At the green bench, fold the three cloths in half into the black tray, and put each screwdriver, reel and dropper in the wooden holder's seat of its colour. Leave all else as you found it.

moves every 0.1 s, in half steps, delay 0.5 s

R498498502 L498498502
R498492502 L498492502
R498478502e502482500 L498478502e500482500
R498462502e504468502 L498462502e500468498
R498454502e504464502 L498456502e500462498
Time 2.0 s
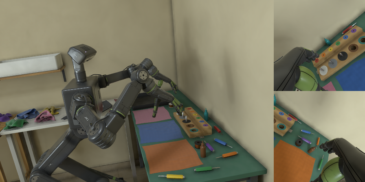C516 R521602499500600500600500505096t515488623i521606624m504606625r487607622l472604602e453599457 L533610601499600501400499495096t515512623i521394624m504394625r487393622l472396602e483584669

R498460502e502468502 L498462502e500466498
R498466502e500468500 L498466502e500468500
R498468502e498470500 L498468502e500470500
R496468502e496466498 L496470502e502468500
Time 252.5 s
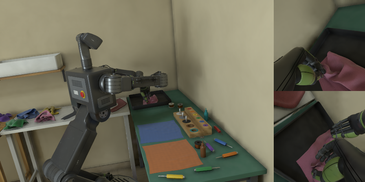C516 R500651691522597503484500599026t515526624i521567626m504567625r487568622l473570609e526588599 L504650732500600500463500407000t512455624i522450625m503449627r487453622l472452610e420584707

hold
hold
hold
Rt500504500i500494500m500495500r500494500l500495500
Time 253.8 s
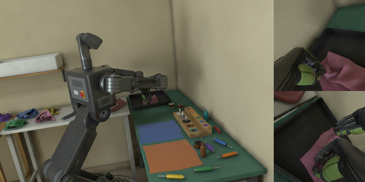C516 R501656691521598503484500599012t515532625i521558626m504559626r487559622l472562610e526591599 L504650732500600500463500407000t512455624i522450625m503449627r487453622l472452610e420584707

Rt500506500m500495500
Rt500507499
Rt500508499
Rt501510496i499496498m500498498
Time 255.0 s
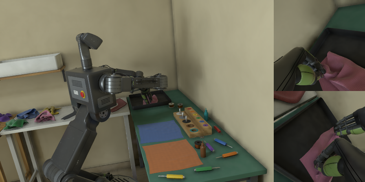C516 R501656691521598503484500599000t514545624i521550626m505548626r487547621l472549610e526591599 L504650732500600500463500407000t512455624i522450625m503449627r487453622l472452610e420584707

R494486498
R492482498t507536478
R488482496
R488486496i496476488
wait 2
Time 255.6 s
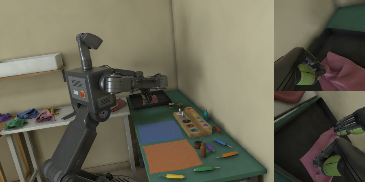C516 R501656691521598503484500599000t514548623i522550626m504548626r487547621l472549610e526590599 L504650732500600500463500407000t512455624i522450625m503449627r487453622l472452610e420584707

R500496498t502495501i499502500m501503499r500504500l501504500
hold
hold
Rt505531484i498480491m501492496
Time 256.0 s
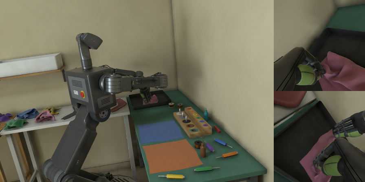C516 R499653691521598503484500599000t513548623i522549625m503548626r487547621l472549610e526589599 L504650732500600500463500407000t512455624i522450625m503449627r487453622l472452610e420584707

Rt505530485i498481492
Rt504522489i499486494m500495497r500502501l499502500
R500494498500500498500t502503496i500498498m499504499r500508501l499507500
R498490498500502496500t500484500i500512501m498513501r500511500l500512500
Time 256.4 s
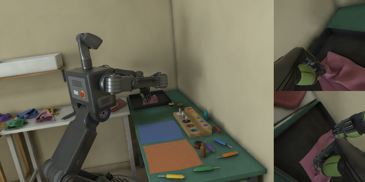C516 R499652691521598503484500599000t514545624i521552626m504550625r487549621l473552610e526589599 L504650732500600500463500407000t512455624i522450625m503449627r487453622l472452610e420584707

R496486496502504494500t500478501i501515501m499511501r501508499l500511500
R496484494502504490500m500510501r500508500
R498484490502506486500t500491502i499505500l500504500
R498486488502506486500t500498501i498501499
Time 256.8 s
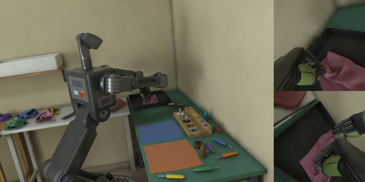C516 R499652691521598503484500599000t514548623i522552626m505551625r487551621l473553610e526589599 L504650732500600500463500407000t512455624i522450625m503449627r487453622l472452610e420584707

R498490486502506486500
R500494488502504488500i499499499
R500496490502502492500
R500496494500502496500t501501500m500500499
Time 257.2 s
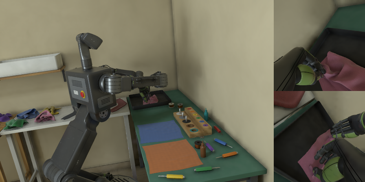C516 R499650690526597503487500599020t514529623i523566627m503563626r488562621l472566610e526587599 L504650732500600500463500407000t512455624i522450625m503449627r487453622l472452610e420584707

hold
hold
Ri500499500m500499500r500498500l500498500
R500500498500500502500t500503500i500498500
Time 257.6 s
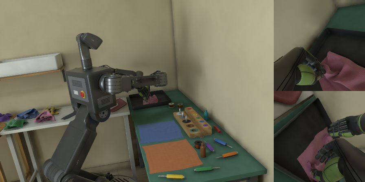C516 R499648688536593503491500600024t514527624i521566626m504566626r487565622l472568610e525586600 L504650732500600500463500407000t512455624i522450625m503449627r487453622l472452610e420584707

R502502498500500504500t501516496i500492498m500496499
R508508500498500508500t500504499i500497499m500499499
R510514502498500512500t501514496i500492498m500495499
R510518502498500514500t500499501i500500501m500500501
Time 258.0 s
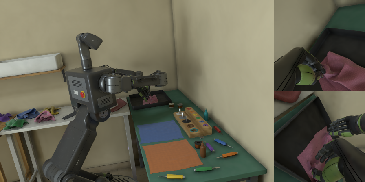C516 R499648687537593503492500600023t515528624i521566625m504566625r487565622l472568610e525586600 L504650732500600500463500407000t512455624i522450625m503449627r487453622l472452610e420584707

R510518502498500514500t501508498i500496499m500497500
R508518500498500510500t499490503i500505501m500502501
R504516500i500505501
R502512498
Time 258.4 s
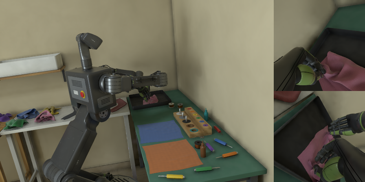C516 R500650688532595502492501600008t516538622i521559624m504562624r487564622l472566610e526587599 L504650732500600500463500407000t512455624i522450625m503449627r487453622l472452610e420584707

R500506498t500496501
R500502498
hold
hold
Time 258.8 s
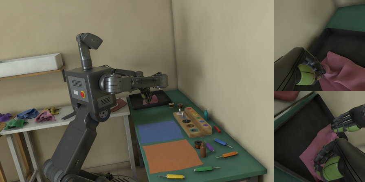C516 R502654688525597500492502600008t515537623i521560624m504562625r487564622l472566610e526589598 L504650732500600500463500407000t512455624i522450625m503449627r487453622l472452610e420584707

hold
hold
R498500498
hold
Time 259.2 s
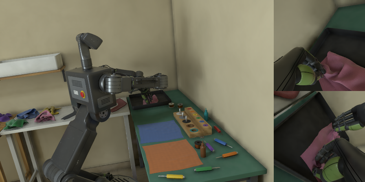C516 R502656688525597500492502600017t515531624i521563625m504563625r487564622l472566610e526590598 L504650732500600500463500407000t512455624i522450625m503449627r487453622l472452610e420584707

R500502498
hold
R498502498
hold
R500502498
hold
R500502498
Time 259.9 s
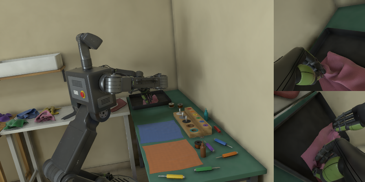C516 R502656688525597501492502600017t515531624i521563625m504563625r487564622l472566610e526590598 L504650732500600500463500407000t512455624i522450625m503449627r487453622l472452610e420584707

hold
R500498498
hold
hold
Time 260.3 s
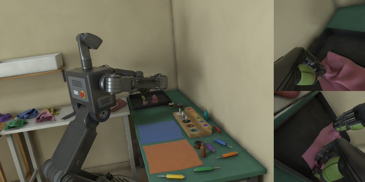C516 R502657688525597501492502600017t515531624i521563625m504563625r487564622l472566610e526591598 L504650732500600500463500407000t512455624i522450625m503449627r487453622l472452610e420584707

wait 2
Ri500501501
Rt500505500i500496501m500495500r500495500l500494500
R498498500i500495500
R498498504t500505500i500493500m500494500r500494500l500493500
R498498504t500505500i500493500m500494500r500494500l500494499
R498498504t500505500i500494500m500494500r500494500l501494499
R498498504t500505500i500493499m500494500r500494500l501494500
R498498504t500505500i500493498m500494500r500494500
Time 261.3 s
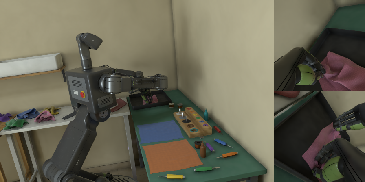C516 R502657688525597501492501600015t515532625i521562626m504562626r487562622l472564610e526591598 L504650732500600500463500407000t512455624i522450625m503449627r487453622l472452610e420584707

R500498504t500506499m500494499r500494500l500495500
R500498504t500507499
Rt501510497i499495498
R498498500t502524490i498487495m501494497
